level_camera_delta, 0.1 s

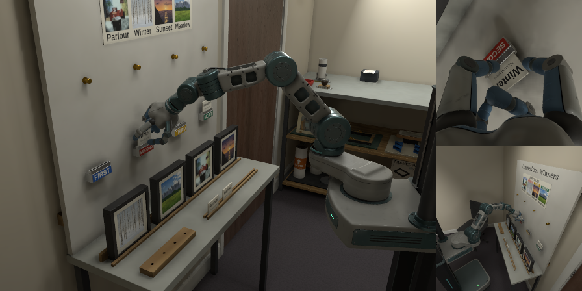R -252 508 1339, -65 68 34, -60 -73 32, 0, tips 0 -37 158, 45 0 159, 0 -24 98, -45 0 159. Camera 809, 0 38 92, 100 -1 0

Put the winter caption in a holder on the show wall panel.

R500503500t500500500i486500497m500500501r514500497
